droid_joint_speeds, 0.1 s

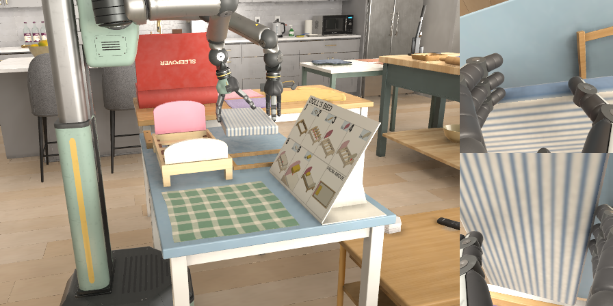R joints 95 -7 -115 90 -67 -11 10, 495 84 157, 27 -1 -96, -96 4 -27, 126, tips 0 -76 145, 23 74 147, 0 74 146, -23 74 147. L joints 92 1 -127 53 -60 22 -138, 653 74 134, 1 0 -100, -26 -96 0, 77, tips 0 48 145, 23 -46 147, 0 -46 147, -23 -46 146. Torso joints 789. Base. Camera 181 -1613 534, 16 94 -31, 98 -17 -3

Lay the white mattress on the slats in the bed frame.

[0.00, 0.00, 0.00, 0.02, -0.01, -0.01, 0.02, 0.07, 0.000, 0.000, 0.000, 0.000, 0.000, 0.000, 0.000, 0.000, 0.000, 0.000, 0.000, 0.000, 0.01, 0.02, 0.01, 0.04, 0.00, -0.02, 0.02, 0.38, 0.000, 0.000, 0.000, 0.000, 0.000, 0.000, 0.000, 0.000, 0.000, 0.000, 0.000, 0.000, 0.000, -0.010, -0.009, -0.05]
